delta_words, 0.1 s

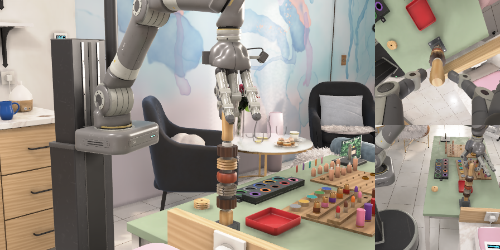R 100 155 1083, 0 100 0, 19 0 -98, 42, tips 0 -34 175, 30 125 157, 0 32 178, -30 122 159. Base. Camera 501, 0 17 99, 100 0 0

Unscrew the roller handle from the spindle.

R right 0 cw 25 open 1t500499500i500499500m500501500r500503497 B500500500
